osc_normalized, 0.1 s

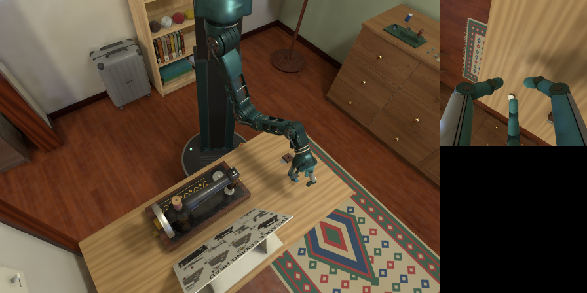R 502 314 115, 27 20 -94, -90 -31 -32, 43, tips 0 -30 152, 26 15 152, -26 15 152. Base. Camera 950 -125 1113, -54 8 -84, 10 99 3

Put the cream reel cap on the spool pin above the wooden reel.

[-0.060, 0.105, -0.074, -0.018, 0.011, 0.062, 0.41, 0.000, 0.000, 0.000, 0.000, 0.000, 0.000, 0.000, 0.000, 0.000, 0.000, 0.000, 0.000]
